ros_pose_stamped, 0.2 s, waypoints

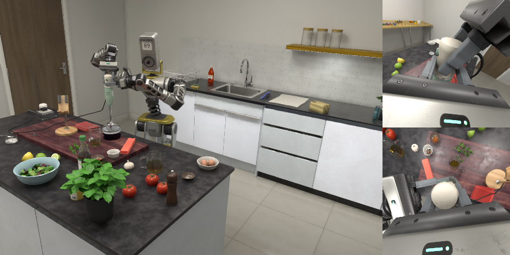R 517 -107 407, 39 6 -92, 15 -99 0, 44. L 515 -106 397, 15 -98 -15, -99 -15 1, 44. Base. Camera 2198 851 831, -91 -22 -36, -25 97 3
right_pose: {position: {x: 0.5171, y: -0.1069, z: 0.4068}, orientation: {x: -0.976, y: -0.074, z: -0.202, w: 0.017}}
right_gripper: {position: 0.0441}
left_pose: {position: {x: 0.5147, y: -0.1064, z: 0.3965}, orientation: {x: 0.577, y: -0.494, z: 0.491, w: 0.426}}
left_gripper: {position: 0.0445}
base: {forward: 0.0000, left: 0.0000, turn_left: 0.000}

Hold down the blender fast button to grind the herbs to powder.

right_pose: {position: {x: 0.5164, y: -0.1065, z: 0.4033}, orientation: {x: -0.976, y: -0.074, z: -0.203, w: 0.018}}
right_gripper: {position: 0.0340}
left_pose: {position: {x: 0.5167, y: -0.1061, z: 0.3994}, orientation: {x: 0.577, y: -0.492, z: 0.496, w: 0.423}}
left_gripper: {position: 0.0349}
